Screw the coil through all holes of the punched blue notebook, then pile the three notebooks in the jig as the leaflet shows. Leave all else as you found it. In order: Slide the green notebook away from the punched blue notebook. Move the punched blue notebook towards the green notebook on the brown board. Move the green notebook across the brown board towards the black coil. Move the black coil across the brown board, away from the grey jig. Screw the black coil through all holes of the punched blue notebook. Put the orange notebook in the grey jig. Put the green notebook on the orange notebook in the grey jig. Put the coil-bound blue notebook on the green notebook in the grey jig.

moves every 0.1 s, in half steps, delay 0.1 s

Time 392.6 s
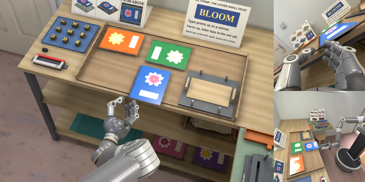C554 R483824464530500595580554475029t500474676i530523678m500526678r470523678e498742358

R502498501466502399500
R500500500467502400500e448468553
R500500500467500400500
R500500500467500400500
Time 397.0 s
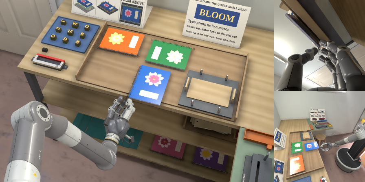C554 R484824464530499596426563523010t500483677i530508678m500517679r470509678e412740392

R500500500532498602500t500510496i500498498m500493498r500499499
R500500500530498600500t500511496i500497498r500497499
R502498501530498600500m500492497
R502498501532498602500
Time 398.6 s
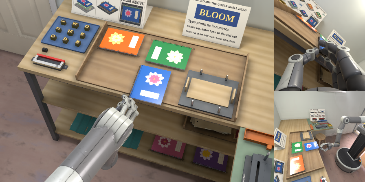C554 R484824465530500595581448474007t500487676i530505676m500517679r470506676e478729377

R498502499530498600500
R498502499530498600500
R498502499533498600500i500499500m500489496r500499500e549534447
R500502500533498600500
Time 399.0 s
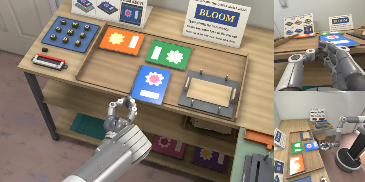C554 R484824465530500595592526471007t500487676i530505676m500517679r470506676e491735366

R500502500532498602500e539538447
R500502497532498602500
R498502499533498600500
R500502500526498577500e520536459
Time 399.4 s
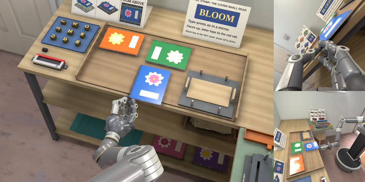C554 R484824465530500595544589486007t500487676i530505676m500517679r470506676e500744354

R500500500513498536500
hold
R498502499500498500500
hold
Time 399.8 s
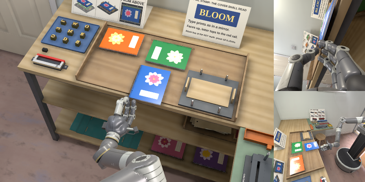C554 R484824466529500596520598494007t500487676i530504676m500517679r470506676e503749349

hold
hold
Rt500504499m500494498
R498500499498500499500t500499500m500499500
R498500499498500496500t500498500i500502500m500502500r500502500
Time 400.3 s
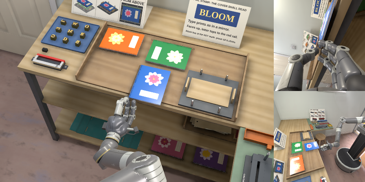C554 R484824465529500596521598494008t500486676i530505676m500517679r470506676e503749349

R500500500498500493500t500497500i500503500m500503500r500503500
R500500500497500485500t500497499i500505500m500504499r500505500
R500500500491500473500t500492500i500512501m500507500r500511501
R500500500482500442500t500489499i500516501m500508499r500515501
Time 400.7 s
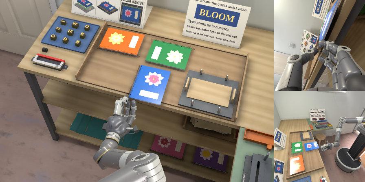C554 R484824465529500596530595491014t500483676i530508676m500521679r470509676e503748350

R500498500473500412500t500491500i500514501m500504499r500513501e472458552
R499500502469502401500i500509501m500500499r500509501
R499500502470502400500
R500500500468502398500e452464557
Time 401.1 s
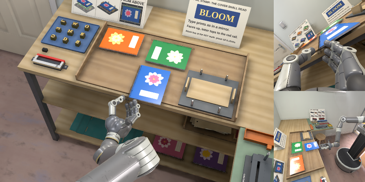C554 R484824465529500596581554476028t500474676i530523678m500526678r470523678e497740359

R500500500468502398500
R499500502468500398500i500501500
R500500500467502400500e441468552
R500498500470502400500
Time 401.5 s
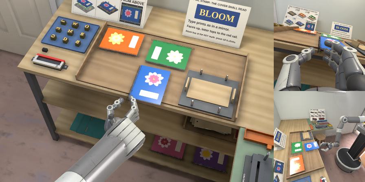C554 R484824465528500596593475473028t500473676i530524678m500525678r470524678e487732370

R498500499470502400500
R500502500469502401500e434482545
R500500500468502398500
R498500499468502398500
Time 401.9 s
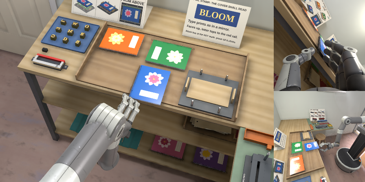C554 R484824465528500596546412486028t500473676i530524678m500525678r470524678e473727381

R500498500470502400500e423496536
R500500500470502400500
R497502500468502398500
R498502499470504400500
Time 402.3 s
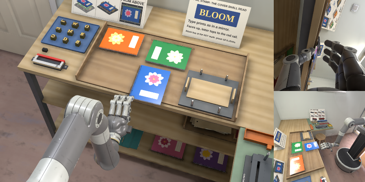C554 R484824465528499596469405508028t500473676i530524678m500525678r470524678e456726388

R500502497470502400500
R501502498469502401500
R498500499470502400500
R498502499468502398500e411528509
